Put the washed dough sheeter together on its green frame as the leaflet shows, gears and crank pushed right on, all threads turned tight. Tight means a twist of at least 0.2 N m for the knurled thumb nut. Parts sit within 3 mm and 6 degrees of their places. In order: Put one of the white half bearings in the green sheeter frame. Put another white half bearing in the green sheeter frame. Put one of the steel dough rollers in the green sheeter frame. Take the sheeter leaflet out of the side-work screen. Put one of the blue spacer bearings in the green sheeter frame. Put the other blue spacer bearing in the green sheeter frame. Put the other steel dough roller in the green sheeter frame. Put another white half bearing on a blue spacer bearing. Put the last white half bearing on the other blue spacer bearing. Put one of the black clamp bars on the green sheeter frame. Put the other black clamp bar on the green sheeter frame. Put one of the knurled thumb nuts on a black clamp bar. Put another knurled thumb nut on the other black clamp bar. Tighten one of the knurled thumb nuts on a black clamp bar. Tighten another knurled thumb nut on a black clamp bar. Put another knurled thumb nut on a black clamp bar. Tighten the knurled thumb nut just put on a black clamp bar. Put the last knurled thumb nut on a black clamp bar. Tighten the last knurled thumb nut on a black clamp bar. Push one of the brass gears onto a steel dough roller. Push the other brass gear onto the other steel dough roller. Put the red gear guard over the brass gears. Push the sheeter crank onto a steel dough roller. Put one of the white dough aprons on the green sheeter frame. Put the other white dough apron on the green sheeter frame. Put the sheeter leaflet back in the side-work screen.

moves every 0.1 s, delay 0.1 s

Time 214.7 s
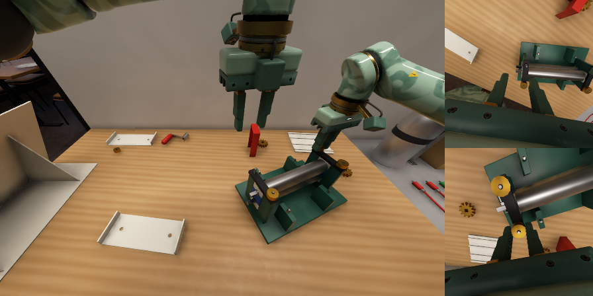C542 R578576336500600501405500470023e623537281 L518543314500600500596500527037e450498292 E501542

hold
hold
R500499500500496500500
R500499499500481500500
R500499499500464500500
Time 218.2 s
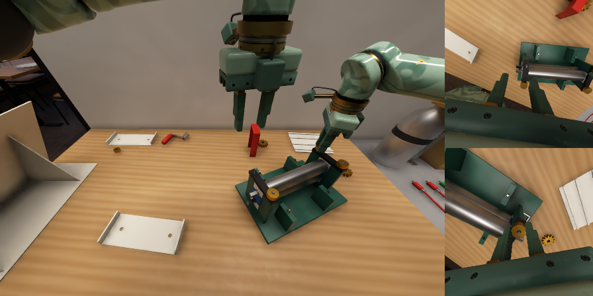C542 R578576336499600501535499594023e623523278 L518543314500600500596500527037e450498292 E501542

R500499499500561501500
R500499499500561502500
R499499499500561502500
R499499498500561501500
R499499498500561501500
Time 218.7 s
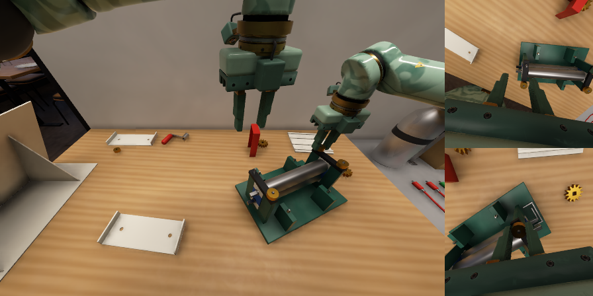C542 R578576336499600502600501497023e623527278 L518543314500600500596500527037e450498292 E501542

R499499498500561502500e501504500
R499499498500561502500
R499499499500561502500
R499499499500561501500
R499499499500559501500
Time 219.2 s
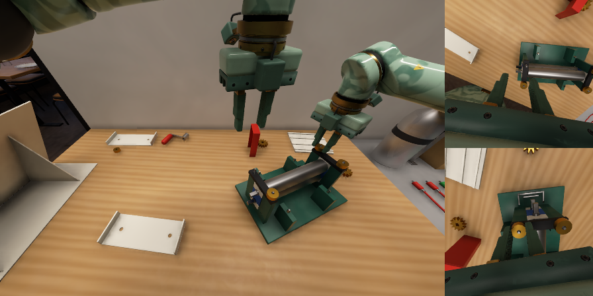C542 R578576336499600501541502409023e623530279 L518543314500600500596500527037e450498292 E501542

R499499499500553502500
R498499499501544502500
R498499499501526501500
R499499499500510500500
hold
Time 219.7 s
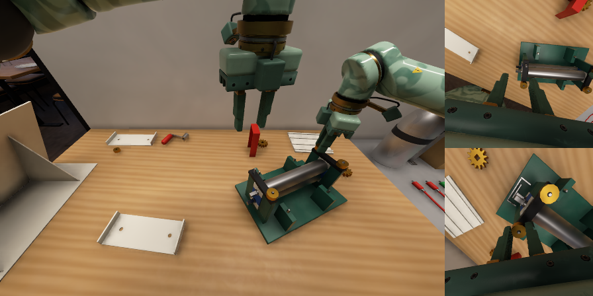C542 R578576336499600501468501405023e623533279 L518543314500600500596500527037e450498292 E501542

hold
R498499499500524501500
R498499499500548501500
R498499499500559501500
R498499499500556501500
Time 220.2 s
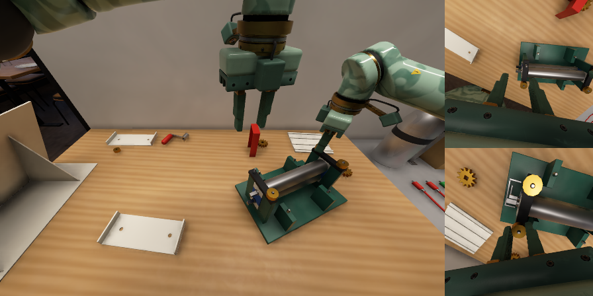C542 R578576336499600501430501429023e623535280 L518543314500600500596500527037e450498292 E501542

R499499499500537501500
R499499499500515501490
hold
hold
hold
hold
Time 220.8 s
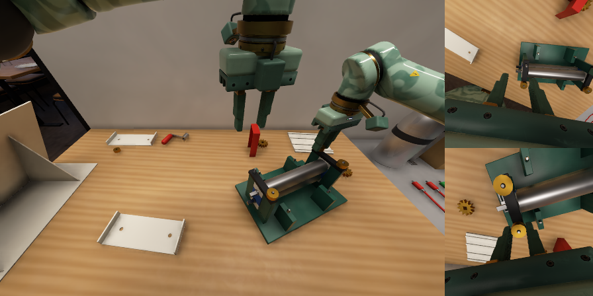C542 R578576336499600501406499465025e623537280 L518543314500600500596500527037e450498292 E501542

R499499499500500500512 L492503503500498501507
L481508508500495502500
L466515515500490503500
R499498500 L453520520500486503500
R500491500 L445523524501484504500
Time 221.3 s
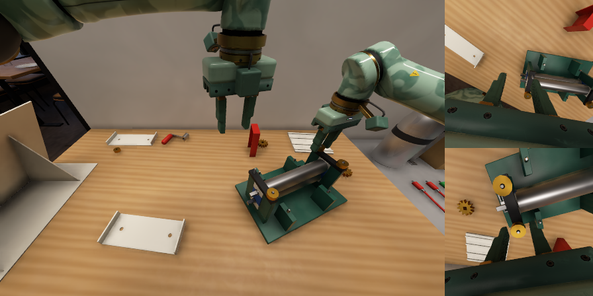C542 R577576336499600501406499465037e623537280 L508548319497600500593503536044e444499293 E501542

R501482500500499499500 L442525525502483505500
R508474500499494496500 L442525526502483505500
R517472502498487492529 L442525526502483505500
R529481505494476486500 L441526526502483506500
R539493506490468481500 L442525526502483506500
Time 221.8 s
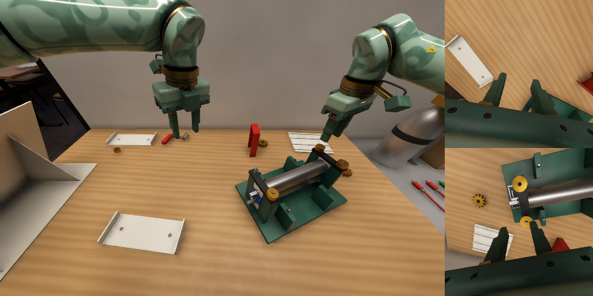C542 R582565337507600500412506452054e622530281 L477562332489599501577508563044e424505293 E501542

R545503507487464479500 L442525527503483505500
R546512508484463479500 L442525526504483505500
R545525507481464480500 L442525526504484505500
R541535507481468481500 L442525527504484505500
R531542505485477486500 L442525527505483505500
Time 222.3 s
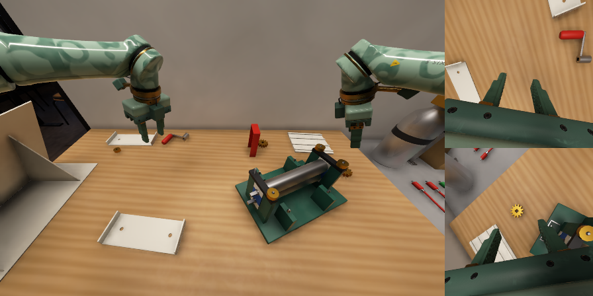C542 R605572341545589491463509408066e617520283 L446576346480598500553510584044e411513292 E501542

R519545503490485491500 L442525527505483505500
R509545501495493496500 L442525526505484505500
R503542499 L442525526506484506500
R503535498 L442524527506483506500
R505527498 L444524526506484505500
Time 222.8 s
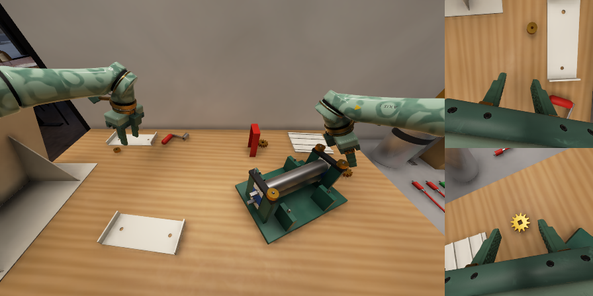C542 R612595342556582489481500402066e615530287 L415590360471596501524506597044e406523292 E501542

R505516498 L452522522506487504500
R503507499500499500500 L463518517505491503500
R501502499 L478514510503495502500
L490512505502498501500
L497507502
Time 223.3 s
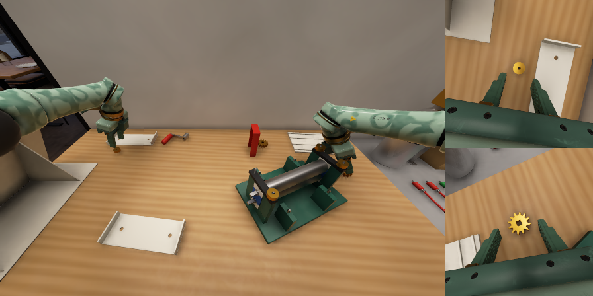C542 R614601342556582490482500402066e616535287 L395600368466594501506501600044e409534296 E501542

hold
hold
hold
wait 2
L501498500
hold
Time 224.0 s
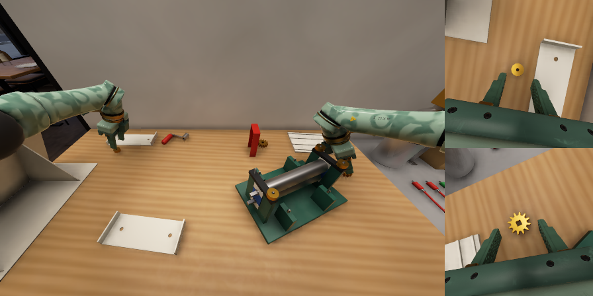C542 R614601342556582490482500402066e616535287 L394602368466594502506500600044e409535296 E501542

hold
hold
L496505497
L491511496
L490516497
L492517498
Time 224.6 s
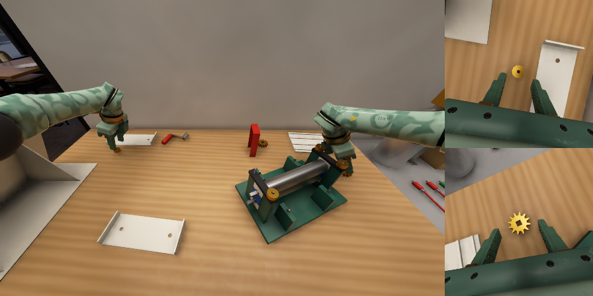C542 R614601342556582490482500402066e616535287 L393604368466594502506500600044e408537296 E501542

L494516499
L495513500
L497507500501500501500
hold
hold
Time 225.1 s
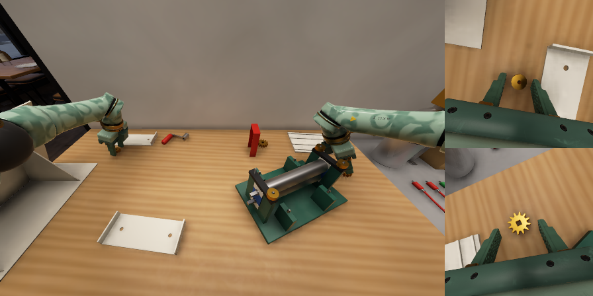C542 R614601342556582490482500402066e616535287 L390611367466594502506500600044e408541296 E501542

L500499500500500500472
hold
hold
hold
hold
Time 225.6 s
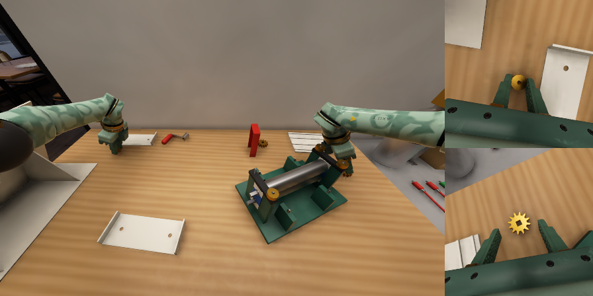C542 R614601342556582490482500402066e616535287 L390611367465594502506500600025e408541296 E501542

hold
L504487498501498499500
L510477495502494498500
L525477488505484496500
L541483482507474493500
L554484477508467491500
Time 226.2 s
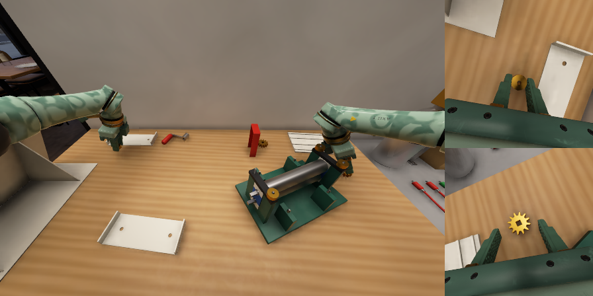C542 R614601342556582490482500402066e616535287 L397604365469595502489494599025e405536294 E501542

L560483474508463490500
L563482473507460490500
L564482473506459490500e497499498
L564483473504459490500e500502500
L564484473503459490500
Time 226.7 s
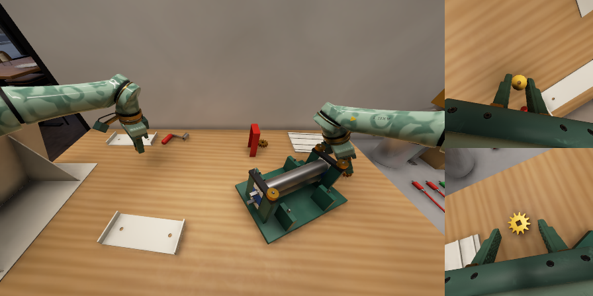C542 R614601342556582490482500402066e616535287 L429595352485599501427488567025e400530290 E501542

L564483473502459490500
L564483472501459491500
L564482473499459491500
L565482473498459491500
L564482473496460491500
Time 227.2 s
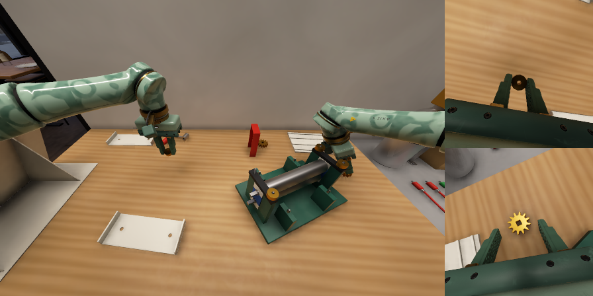C542 R614601342556582490482500402066e616535287 L463586338502600499400502499025e405532293 E501542

L564482472495459491500
L564483472494459491500
L565482473492460491500
L565482473491460491500
L564482473490460492500
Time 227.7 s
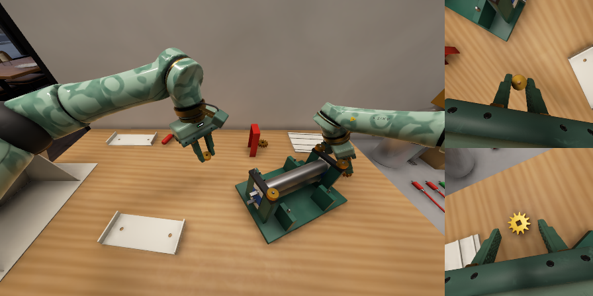C542 R614601342556582490482500402066e616535287 L493577326517598497423512437025e418536301 E501542

L561482474489462492500
L557484476488465492500
L543491482491474494500
L527498488494484496500
L513501494497492498500
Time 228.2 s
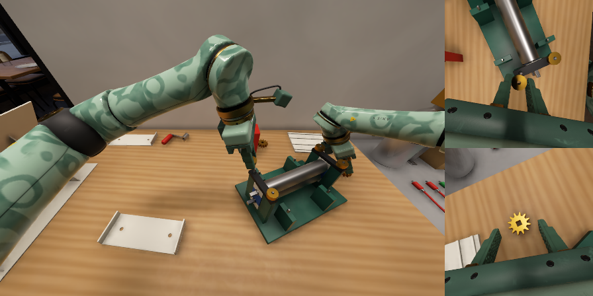C542 R614601342556582490482500402066e616535287 L524569314533594496480503402025e438541305 E501542

L505501498
hold
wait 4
L499500499
hold
L499500499
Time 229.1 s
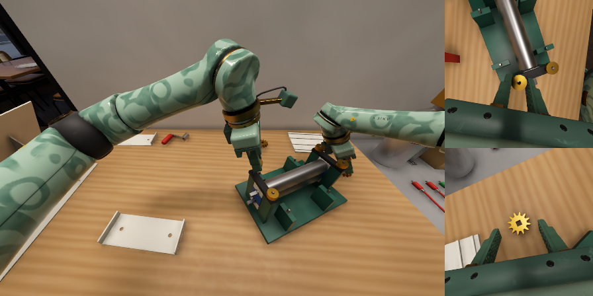C542 R614601342556582490482500402066e616535287 L526570313534594496485501401025e440543305 E501542

hold
hold
L500501499
L500503499
L500504499501500499500
L499504499
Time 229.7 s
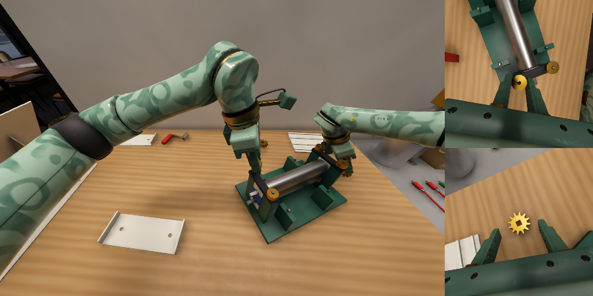C542 R614601342556582490482500402066e616535287 L526571313534594496485501401025e440544305 E501542

L499505499
L500505499
L500505500
L500505500
L500506499
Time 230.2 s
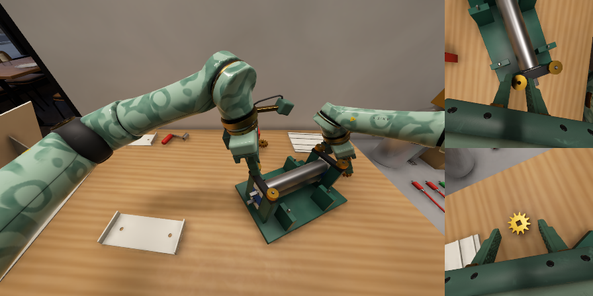C542 R614601342556582490482500402066e616535287 L526574313535594497485502401025e439546305 E501542

L500507499
hold
L500501500
L500501500
hold
hold
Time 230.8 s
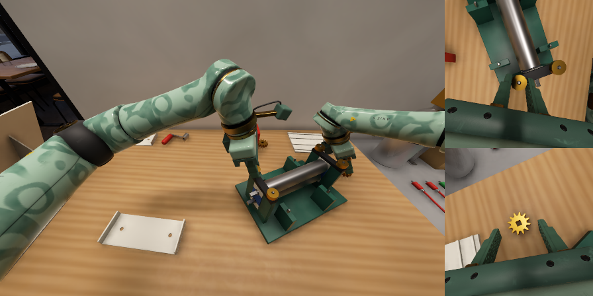C542 R614601342556582490482500402066e616535287 L526576313535594497485502401025e439548305 E501542

L500501500500500500510
L500501500500500500508
hold
hold
L500499499501500503500
L499499499501500509500
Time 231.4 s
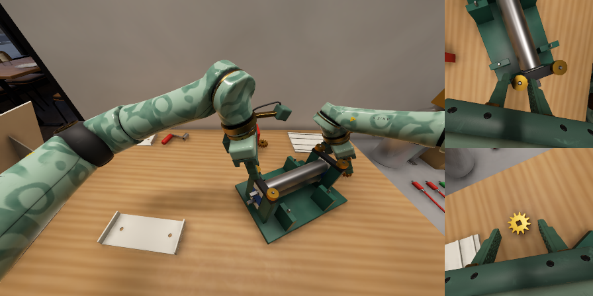C542 R614601342556582490482500402066e616535287 L526577313535594497485502401033e439548305 E501542

L499500499502500516500
L499500499502500522500
L500499499502500521500
L500499499502500515500
L499499499501500507483
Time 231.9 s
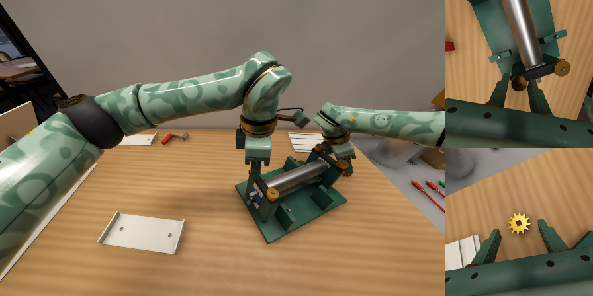C542 R614601342556582490482500402066e616535287 L526577313507600499484500401033e451535305 E501542

hold
L499499500500500501500
hold
L499499500500511500500
L499499500500531499500
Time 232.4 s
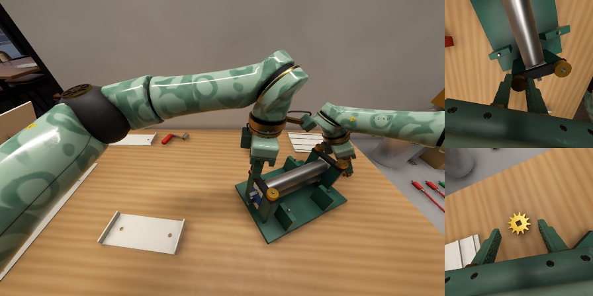C542 R614601342556582490482500402066e616535287 L526577313500600500484500401025e455532304 E501542

L499499500500549499500
L499499500501557499500
L499499500501560499500
L499499500501562500500e500490498
L499499500501562500500
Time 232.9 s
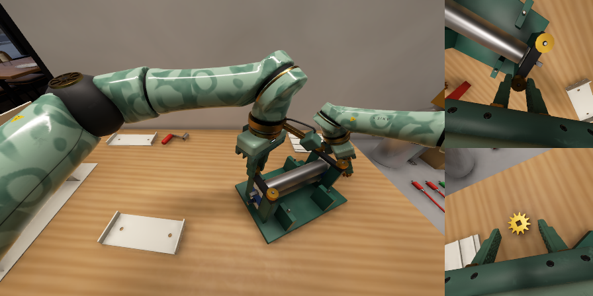C542 R614601342556582490482500402066e616535287 L526577313501600499416500445025e454527304 E501542

L500499500500561499500
L500499500500561499500
L500499500500561499500
L500499500501561499500
L500499500500561498500
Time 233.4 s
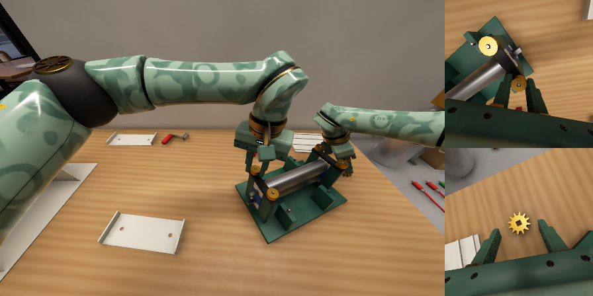C542 R614602342556582490482500402066e616535287 L526577313500600499415500552025e455522303 E501542

L500499500500561499500
L500499500500561499500e500496499
L500499500500561499500
L500499500500561499500
L500499500500561499500
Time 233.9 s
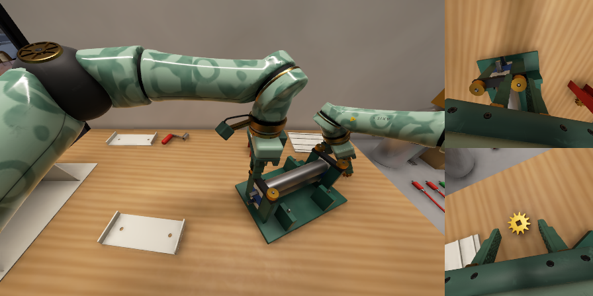C542 R614601342556582490482500402066e616535287 L526577313500600500499500600025e454518302 E501542

L500499500500561499500
L500499499500561499500
L500499499500561500500
L500499499500561500500
R500499499 L500499499500561499500
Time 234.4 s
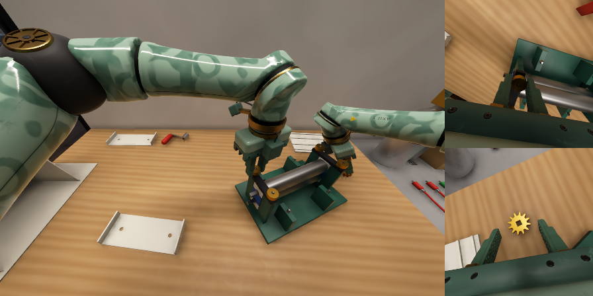C542 R614601342556582490482500402066e616535287 L526577313500600500594500534025e455515300 E501542

L500498499500559499500
L500498499500555499500
L500498499500541499500
L500498499500520500500
L499498499500506500500
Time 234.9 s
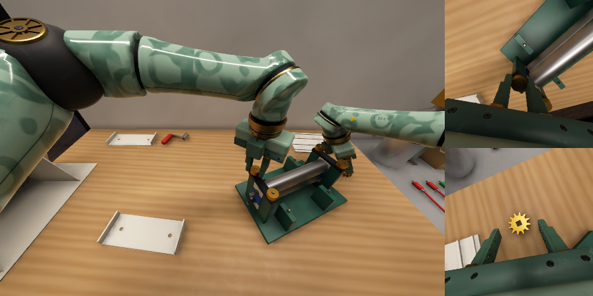C542 R614601342556582490482500402066e616535287 L526577313500600499580500440025e455513300 E501542

hold
hold
L499498499500499500510
L500498499500499500508
hold
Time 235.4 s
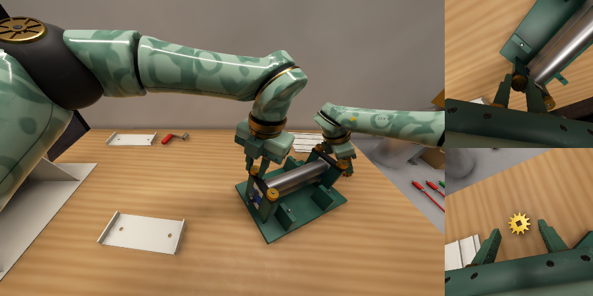C542 R614601342556582490482500402066e616535287 L526577313500600499577500436035e455513300 E501542

L500500500
L499500500500490500500
L499500500500472500500
L500500499500456500500e499505502
L500500499500446501500
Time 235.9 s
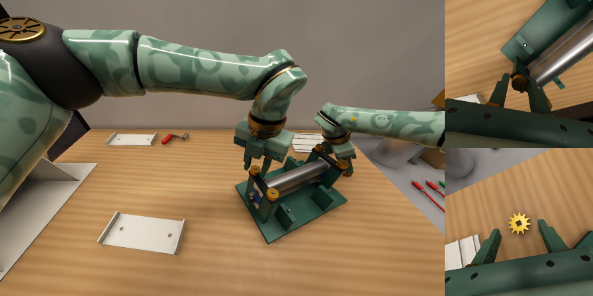C542 R614601342556582490482500402066e616535287 L525577313500600499587499451033e455513300 E501542

L500500499500441501500
L500499499500439500500
L500499499500439500500
L500499499500439501500e500506502
L500500499500439501500
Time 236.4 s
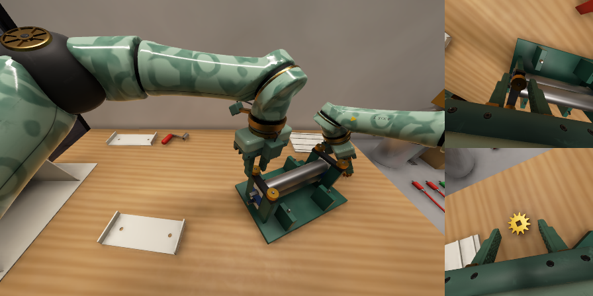C542 R614601342556582490482500402066e616535287 L526577313500600499585500553033e455515301 E501542

L500500499500439501500
L500499500501439500500
L500499500501439500500
L499500499500439500500
L499500499500440501500e499510503
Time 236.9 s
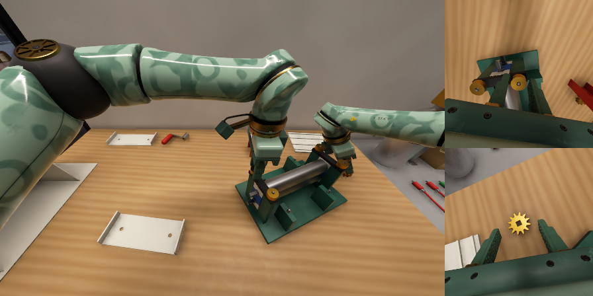C542 R614601342556582490482500402066e616535287 L526577313500600500489500599033e454518302 E501542

L500499499500439501500
L500500499500439500500
L500499499500439500500
L500500499500439501500
L500500500500439501500
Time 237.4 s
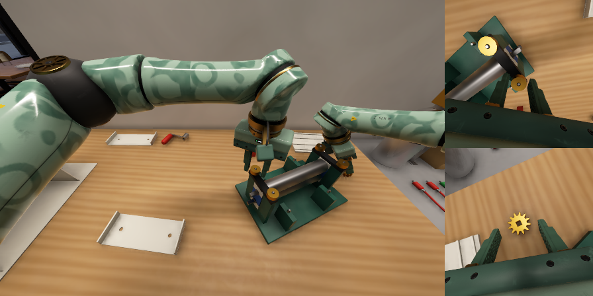C542 R614601342556582490482500402066e616535287 L526576313501600500406501534033e454523303 E501542

L500500500500440501500
L500499499500443500500
L500499499500448500500
L499500499500463501483e501508501
L500500499500482501500
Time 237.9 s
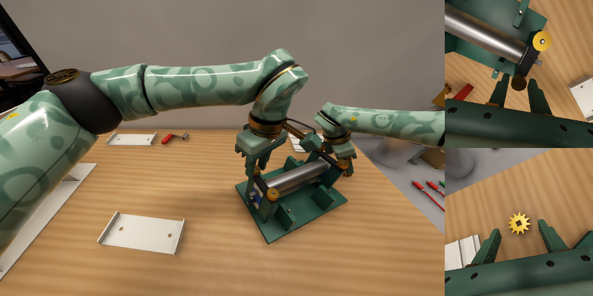C542 R614601342556582490482500402066e616535287 L526576313501600500425501434033e454527304 E501542

hold
hold
L500500499500511500500
L500499499500528499500
L500499499500544499500
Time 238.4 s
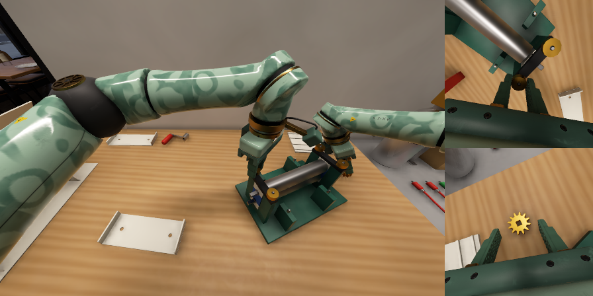C542 R614602342556582490482500402066e616535287 L526577313500600500435500424025e454528304 E501542

L500499499500555500500
L500499499500559500500
L500499499500561499500
L500499499500561499500
L500499499500561499500
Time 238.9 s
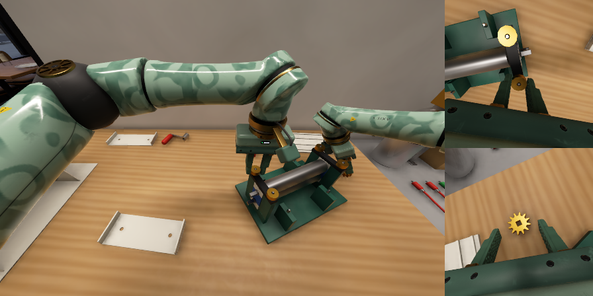C542 R614601342556582490482500402066e616535287 L526577313500600500401500515025e454523303 E501542

L500499499500561499500e499496499
L500499499500561499500
L500499499500561499500
L500499500500561499500
L500499500500561499500
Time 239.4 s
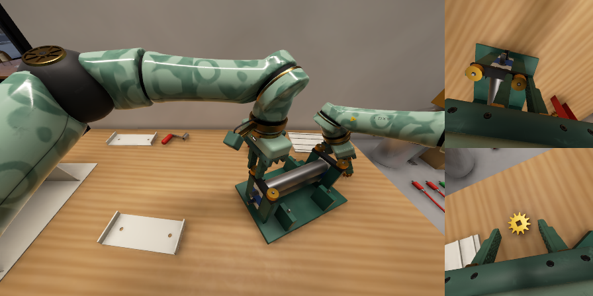C542 R614601342556582490482500402066e616535287 L526577313500600500470500595025e455519302 E501542

L499499500500561499500
L499499500500561499500
L499499500500561500500
L500499500500561500500
L500499500500561500500
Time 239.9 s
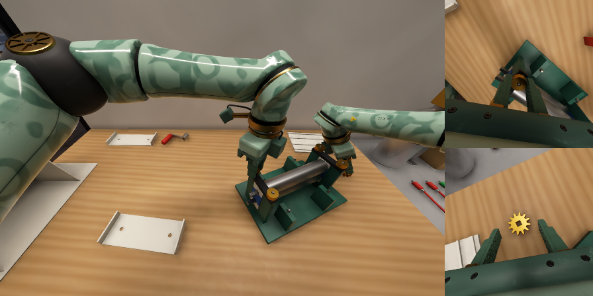C542 R614601342556582490482500402066e616535287 L526577313500600500573500568025e455516301 E501542

L500499500500560499500
L500499500500560499500
L500499500501558499500
L500499500501552499500
L500499500500537500500
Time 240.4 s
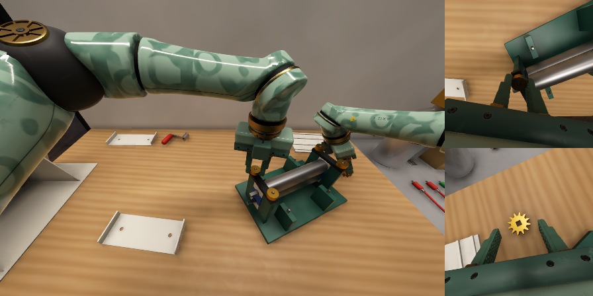C542 R614601342556582490482500402066e616535287 L526577313500600500594500465025e455514300 E501542

L500499500500518500500
hold
hold
L500499500500500500510
L500499500500500500508
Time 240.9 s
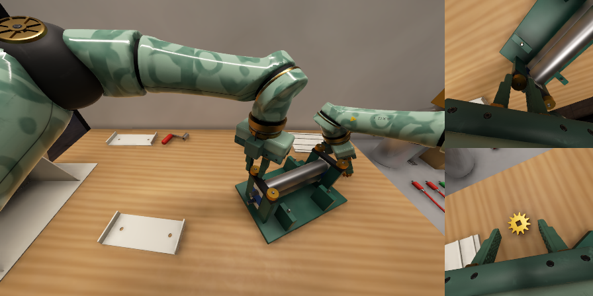C542 R614601342556582490482500402066e616535287 L526577313500600500577500436025e455513300 E501542

hold
hold
L500499499500496500500
L500499499500478500500
L500499499500458500500e498505502
